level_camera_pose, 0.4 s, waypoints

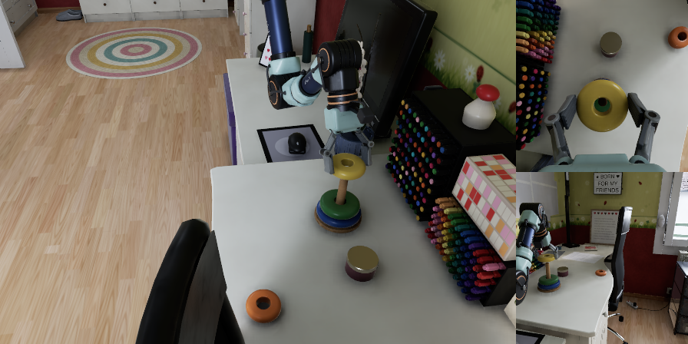R 201 540 691, 14 90 -41, -95 0 -33, 80. Camera 705, 0 63 78, 100 0 0
R550635423514590459405500467080

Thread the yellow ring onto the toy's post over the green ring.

R550639423514590459405500467062
